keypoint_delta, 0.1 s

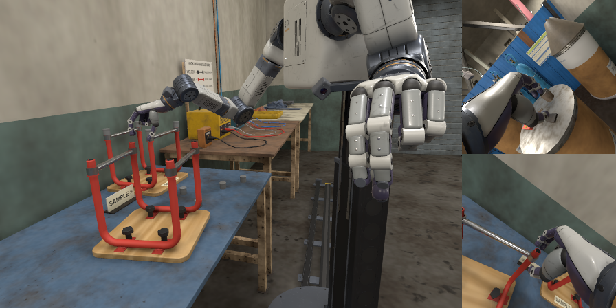R -317 164 958, -33 94 -7, -93 -32 17, 46, tips 15 16 125, 24 77 126, 6 77 125, -10 40 66, -22 39 59. L 134 97 253, -20 82 -53, 51 55 66, 40, tips 15 -19 124, 23 -74 126, 6 -75 125, -10 -40 66, -21 -39 60. Base. Camera 1201, -1 25 97, 100 4 0

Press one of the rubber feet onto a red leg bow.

R538525550475497494474480500t500500500m500500500r500500500l500500499 L500500500502503502497498496t500500500i500500500m500500500r500500500l500500500 B500500500
